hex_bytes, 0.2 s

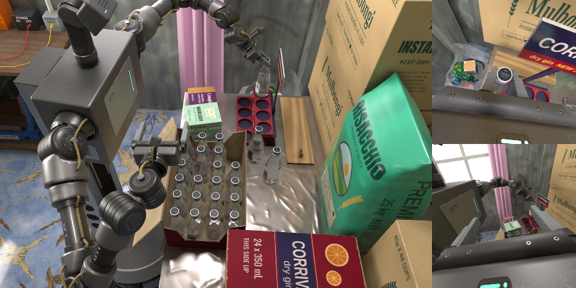R -131 727 649, 9 7 99, 99 -11 -8, 110. L 243 1003 1293, 73 69 4, 6 0 -100, 29. Base. Camera 1279, 1 78 63, 100 -1 0

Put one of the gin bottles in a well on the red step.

8008008008008008000007CF7FF82A800800800FFF800800800
